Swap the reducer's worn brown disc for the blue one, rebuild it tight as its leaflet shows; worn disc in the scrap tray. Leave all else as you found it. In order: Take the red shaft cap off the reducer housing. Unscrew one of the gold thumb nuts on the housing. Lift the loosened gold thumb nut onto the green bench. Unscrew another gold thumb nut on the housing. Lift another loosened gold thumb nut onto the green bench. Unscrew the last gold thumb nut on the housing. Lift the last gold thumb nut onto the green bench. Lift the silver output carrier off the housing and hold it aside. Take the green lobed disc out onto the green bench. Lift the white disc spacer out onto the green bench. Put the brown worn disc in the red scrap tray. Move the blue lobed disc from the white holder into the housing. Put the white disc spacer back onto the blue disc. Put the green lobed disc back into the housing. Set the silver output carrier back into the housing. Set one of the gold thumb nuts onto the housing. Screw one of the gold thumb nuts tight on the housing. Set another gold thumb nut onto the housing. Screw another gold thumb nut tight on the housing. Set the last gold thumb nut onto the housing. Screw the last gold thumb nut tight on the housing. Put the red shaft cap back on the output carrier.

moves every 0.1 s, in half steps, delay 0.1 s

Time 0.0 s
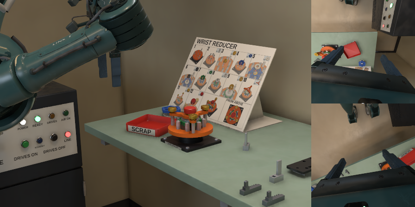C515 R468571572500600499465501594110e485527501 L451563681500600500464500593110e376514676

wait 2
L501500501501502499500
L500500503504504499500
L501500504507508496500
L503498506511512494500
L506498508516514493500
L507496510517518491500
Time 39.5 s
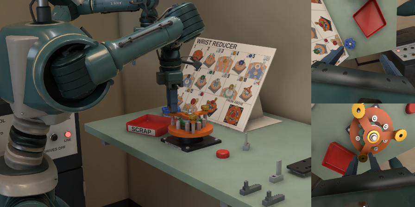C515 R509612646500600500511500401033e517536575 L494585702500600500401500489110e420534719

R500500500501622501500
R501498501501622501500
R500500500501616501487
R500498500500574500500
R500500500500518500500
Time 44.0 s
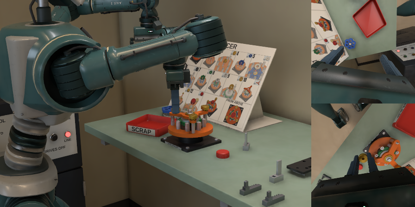C515 R511605616501600500510499600025e527541545 L493585702500600500401500489110e420535719

R504542428499608501500
R503564446499610501500
R501582470500610500500
R500588489500606500500e507534504
R500586497500600500500e507536516
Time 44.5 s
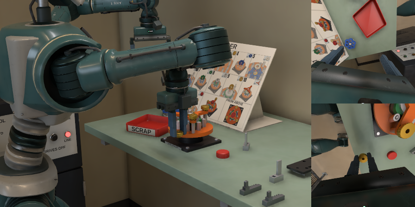C515 R511620601500600500588500547025e528545531 L494585702500600500401500489110e420535719

R500576500500588500500e506538517
R500558500500556500500e504532513
R500538500
R500518500501504499500
hold
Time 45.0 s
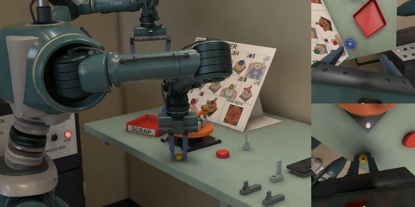C515 R511636601500600500600500497025e529553534 L494585702500600500401500489110e420534719

hold
R500504500500500503511
hold
R500502500500500500500
hold
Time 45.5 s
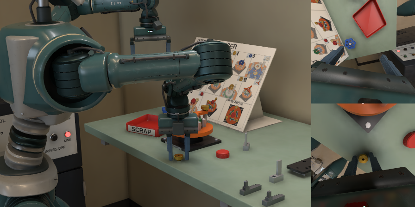C515 R511636601499600500600501497036e529554534 L494585702500600500401500489110e420534719

R500494500
R500476500500508500500
R500450500500524500500
R501422501500560500500
R501404504500594500500e491446486
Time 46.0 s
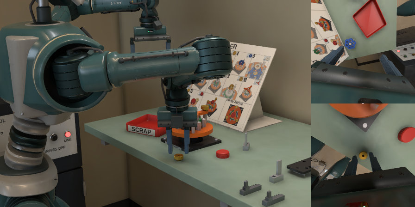C515 R511629601500600500599500485036e529551533 L494585702500600500401500489110e420534719

R507398516501612501500e489440497
R516404532501618501500e489444514
R528428556499618501500e492456545
R540454579499618501500
R547478592500618500500
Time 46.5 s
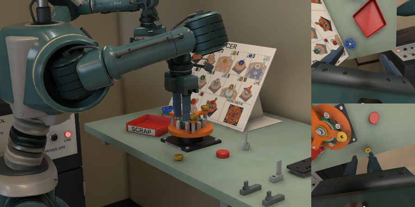C515 R516607610500600500539500408036e526537535 L493585701500600500401500489110e420535719

R548492596501618499500
R550500597501616499500
R551502596501616499500
R551504596503616500500
R548508593503612500500
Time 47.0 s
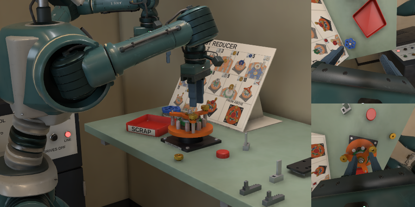C515 R528605635500600499439499421036e523536559 L494585702500600500401500489110e420534719

R537516571501590499500
R524522547501564499500
R513516521501534499500
hold
hold
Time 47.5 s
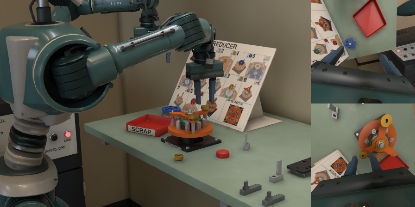C515 R535608648499600500405499470036e517542577 L494585702500600500401500489110e420534719

hold
hold
R500510500
R500520500
R500524500
R501520501500502500484
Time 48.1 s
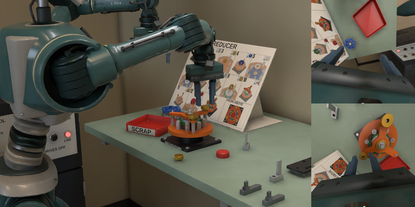C515 R535610648500600500405500470036e518543577 L494585702500600500401500489110e420535719

R500512500
R500506500
hold
R500502500500492500500
R500502500499450499492
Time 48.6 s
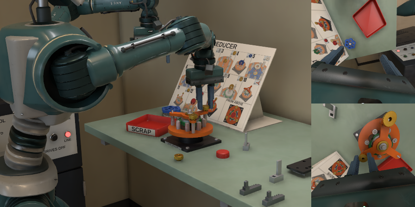C515 R535613649499600500405500470025e518544577 L493585702500600500401500489110e420534719

R500502500499404499500
R500502500499382499500
R500502500499376499500
R499502499499376499500
R499502499499376499500
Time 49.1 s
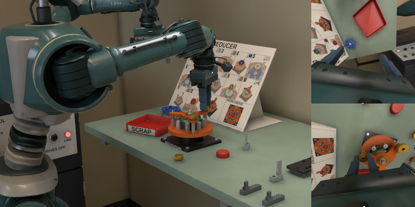C515 R535613649500600500463500407025e519546576 L494585702500600500401500489110e420535719

R499504499499374499500
R497504497497374500500
R497504497497376500500e501506501
R497504497496376499500
R499504496496374499500
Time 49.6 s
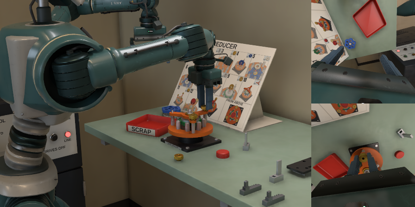C515 R535612649500600501567501425025e519549576 L494585702500600500401500489110e420534719

R499504496496374499500
R499504496497376500500
R499504496496376499500
R499504496496376499500
R500504494496376499500
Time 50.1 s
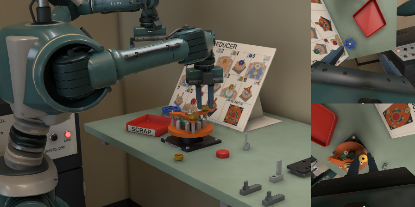C515 R535612649500600501596500527025e520551575 L494585702500600500401500489110e420534719

R501504496497376500500
R501504496499374499500
R501504496497374497500
R501504496497376497500
R500504497496376499500
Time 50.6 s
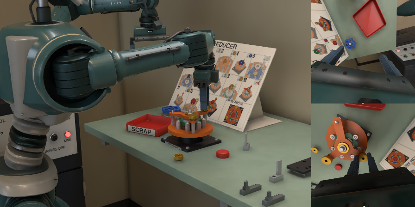C515 R535612649500600501518499598025e520553575 L493585702500600500401500489110e420534719

R501504499497376500500
R501504499497376500500
R501504499499384499500
R501504499499424499500
R501504499499468499500
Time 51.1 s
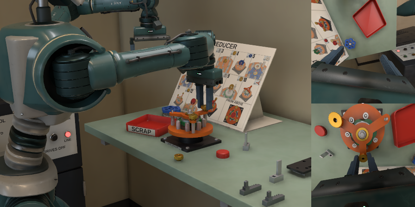C515 R535612649500600501424499565025e520554575 L493585702500600500401500489110e420534719

hold
hold
R500504500499502499510
R500504500499510499508
R500500500500550500500
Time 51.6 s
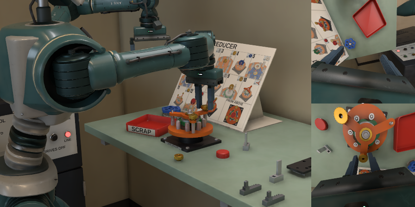C515 R535613649500600500420500560034e520554575 L494585702500600500401500489110e420534719

R501498499501596501500
R501498499501618501500e499486501
R500500500500622500500
R499500501500624500500
R500500500501624501500
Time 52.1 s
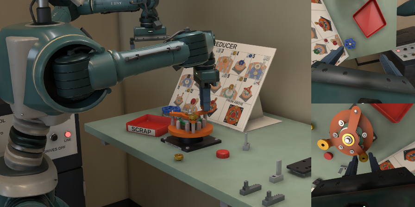C515 R535613649500600500497500600033e520552575 L494585702500600500401500489110e420535719

R501500499503624500500
R500500500503624500500
R499500501503622500500
R500500500501622501500
R500500500501624501500
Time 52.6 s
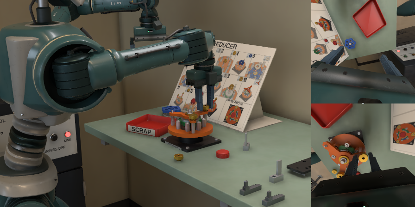C515 R535613649500600500588500547033e520551575 L494585702500600500401500489110e420535719

R500500500501624501500
R500498500503624500500
R500500500501624501500
R500500500501624501500
R501500501500622500500
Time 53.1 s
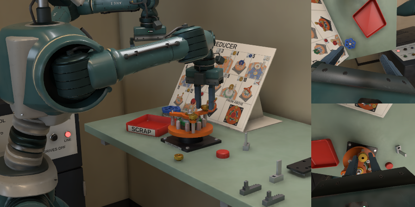C515 R535613648499600500581501442033e520550575 L494585702500600500401500489110e420535719

R500500500500622500500
R500500500503624500500
R501500499503624500500e499486499
R501500499501624501500
R500500500501624501500
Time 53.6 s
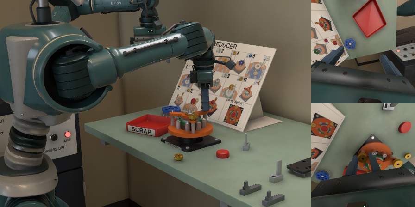C515 R535613648500600500484500401033e519547576 L494585702500600500401500489110e420535719

R500498500501624501500
R500498500501622501500
R500500500501614501487
R500500500500574500500
R500500500500520500500
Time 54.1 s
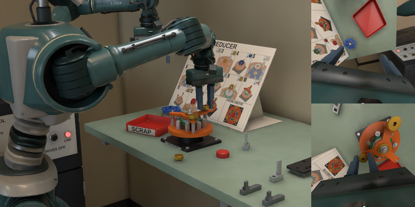C515 R535613648500600500406500465025e518545577 L494585702500600500401500489110e420534719

R500500500500454500500
R500500500499404499500
R500500500499380499492
R500500500499376499500
R499500499499376499500
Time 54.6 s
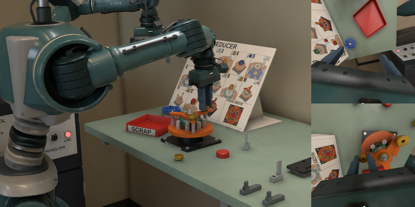C515 R535613649500600500444500417025e519546576 L494585702500600500401500489110e420534719

R499500499497378500500
R499500499497378500500e500506503
R499500499499376499500
R497500497497376497500
R497500497497376497500
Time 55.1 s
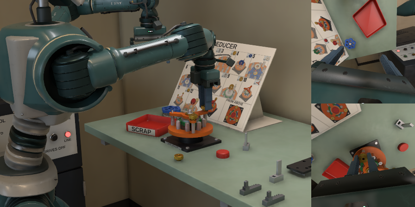C515 R535613649500600501550501413025e519548576 L494585702500600500401500489110e420535719

R499500496496376499500
R499500496496376499500
R499500496496376499500
R501500496496376499500
R501500496497378497500
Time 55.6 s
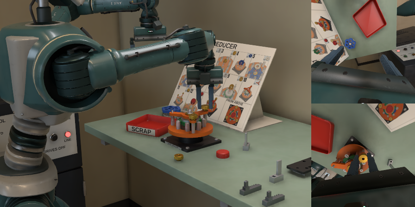C515 R535612649499600501600501506025e520551576 L494585702500600500401500489110e420535719

R501502496497376497500
R501502496497376497500
R503502497497376497500
R503502497497376497500
R503502497499378499500
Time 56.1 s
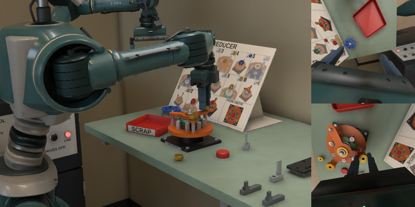C515 R535612649499600500539500592025e520553576 L493585702500600500401500489110e420535719

R503502497499378499500
R504502499497376497500
R504502499497376497500
R503502500499386499500
R503502500499426499500
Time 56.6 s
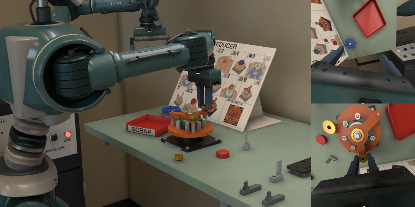C515 R535612649499600500435499576025e520554575 L493585702500600500401500489110e420535719

R503502500499470499500
hold
hold
R503502500499502499510
R503502500499512499508
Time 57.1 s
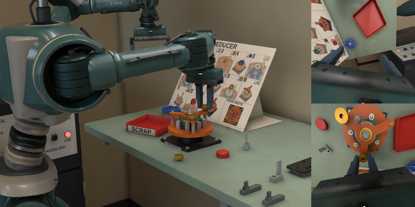C515 R535612649499600500420499559025e520554575 L493585702500600500401500489110e420535719

R501502501500552497500
R499500501501596499500e499486501
R500498500501618501500
R500498500501622501500
R500500500501624501500
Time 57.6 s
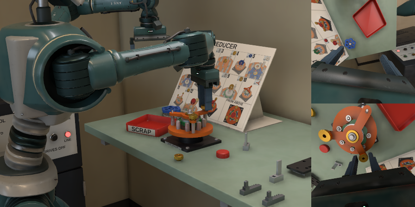C515 R535612649500600500475500597033e520553575 L493585702500600500401500489110e420535719

R499500501503624500500
R500500500503624500500
R500500500501622501500
R501500499501622501500
R500500500501624501500
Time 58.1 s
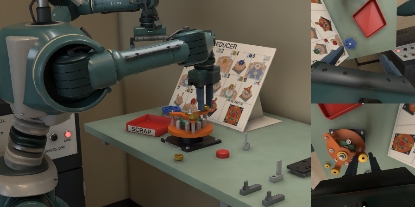C515 R535613649500600500575500566033e520552575 L494585702500600500401500489110e420535719

R500500500501624501500
R500500500501624501500
R500500500500624500500
R500500500501624499500
R499500501503622500500
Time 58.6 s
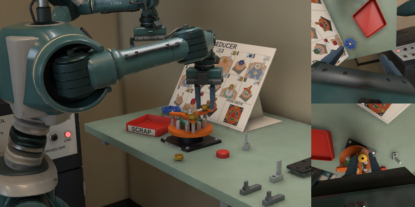C515 R535613649500600500592500461033e520550576 L494585702500600500401500489110e420535719

R499500499501624501500
R501500499501624501500e496482501
R500498500501622501500
R500498500501622501500
R500500500501624501500
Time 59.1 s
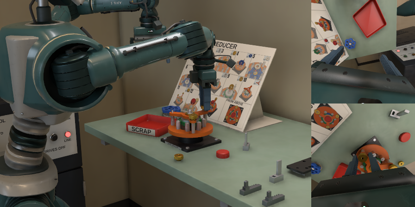C515 R535612649500600500506500400033e519547576 L494585702500600500401500489110e420534719

R501500501501624499500
R500500500500622500500
R499500499501622501500
R500500500501616501487
R500500500501574501500
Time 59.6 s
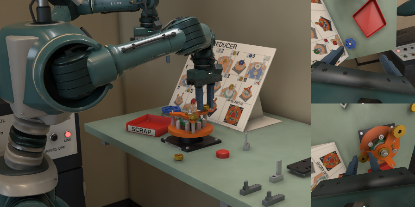C515 R535613648500600500414500450033e518544577 L494585702500600500401500489110e420534719

R500500500500520500500
R500500500500454500500
R500500500499404499500
R500500500499380499492
R500500500499376499500
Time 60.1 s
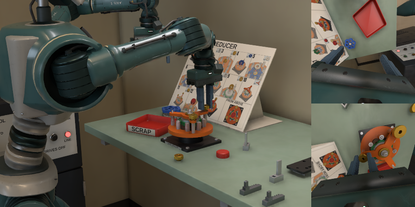C515 R535613649500600500427500431025e518545577 L494585702500600500401500489110e420534719

R499500499499376499500
R499500499499378499500
R499500499499378499500
R499500499497376500500
R499500499496376499500
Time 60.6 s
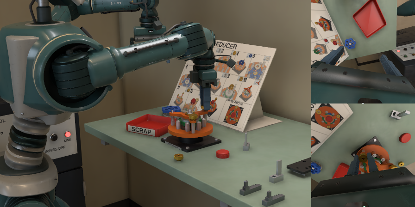C515 R535612649500600501529501404025e519548576 L494585702500600500401500489110e420534719

R499500499497376497500
R500500497499376499500
R500500497497376500500
R500500497496378499500
R500500497497378497500
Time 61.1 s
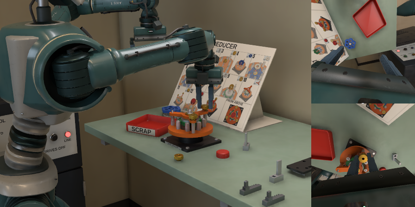C515 R535612649499600501599501484025e520550575 L493585702500600500401500489110e420534719

R500500497497376497500
R501500496497376497500
R501500496497376497500
R503500497497376497500
R503500497499376499500
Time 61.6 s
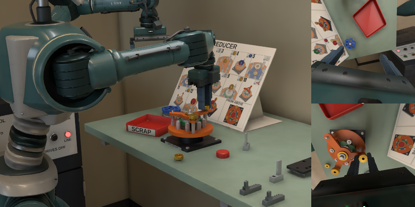C515 R535612649500600500558500581025e520552575 L493585702500600500401500489110e420534719

R503500497499378499500
R501500499497378497500
R501500499497376497500
R503500500499376499500
R503500500499384499500
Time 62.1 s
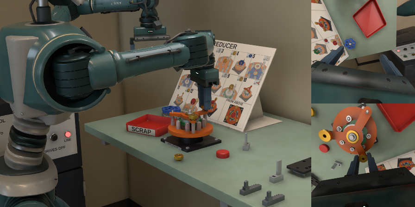C515 R535612649500600500453500588025e520554575 L494585702500600500401500489110e420534719

R503500500499426499500
hold
R503500500499496499500
hold
hold
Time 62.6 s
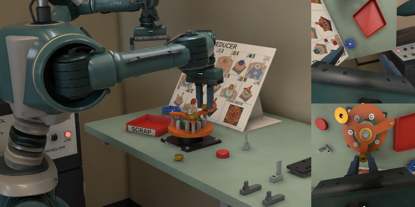C515 R535612649499600500420499559025e520554575 L493585702500600500401500489110e420534719

R503500500499502499510
R503500500499512499508
R499500501500552500500
R497500500500596500500
R497500500500618500500e497488500
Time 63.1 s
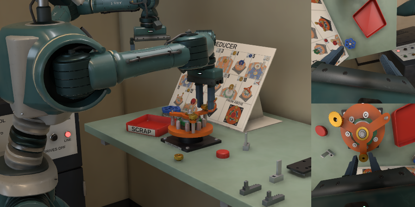C515 R535612649500600500437500577033e520554575 L494585702500600500401500489110e420534719

R500500500503622500500
R500500500503622500500
R500500500501624501500
R500500500501624501500
R500500500501624501500
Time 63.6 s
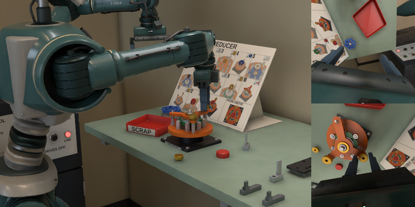C515 R535612649500600500540500591033e520552575 L494585702500600500401500489110e420535719

R500500500503622500500
R500500500503624500500
R500500500501624501500
R500500500501624501500
R500500500501622501500
